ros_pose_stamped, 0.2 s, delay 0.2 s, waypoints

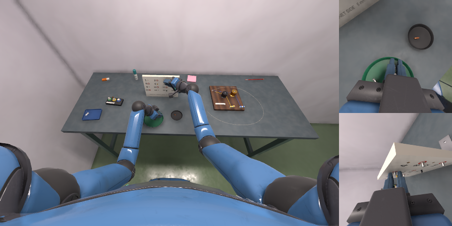R 741 41 169, 64 68 -36, 0 -47 -88, 14. L 571 84 22, 33 -43 -84, -79 -61 0, 9. Camera 101 2 759, 55 2 -83, 3 -100 0
right_pose: {position: {x: 0.7414, y: 0.0411, z: 0.1692}, orientation: {x: -0.805, y: 0.177, z: -0.293, w: 0.484}}
right_gripper: {position: 0.0136}
left_pose: {position: {x: 0.5714, y: 0.0840, z: 0.0217}, orientation: {x: 0.860, y: -0.423, z: 0.255, w: 0.127}}
left_gripper: {position: 0.0089}

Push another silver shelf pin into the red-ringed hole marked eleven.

right_pose: {position: {x: 0.7385, y: 0.0415, z: 0.1688}, orientation: {x: -0.805, y: 0.177, z: -0.293, w: 0.484}}
left_pose: {position: {x: 0.5719, y: 0.0839, z: 0.0249}, orientation: {x: 0.858, y: -0.426, z: 0.254, w: 0.128}}
left_gripper: {position: 0.0003}
